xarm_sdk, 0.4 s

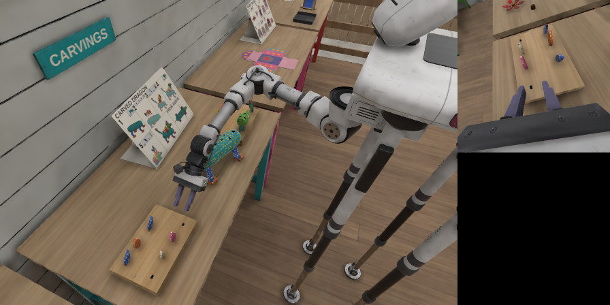R 617 427 116, -5 70 -71, 100 7 0, 34. Base. Camera 217 803 933, 34 -60 -72, -86 -51 2
arm.set_servo_cartesian([617.1, 426.6, 115.6, -179.8, -44.8, 94.0])
arm.set_gripper_position(263)
base.move(0.0, 0.0, 0.0)

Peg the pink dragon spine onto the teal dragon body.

arm.set_servo_cartesian([597.1, 500.3, 82.0, -180.0, -44.8, 97.0])
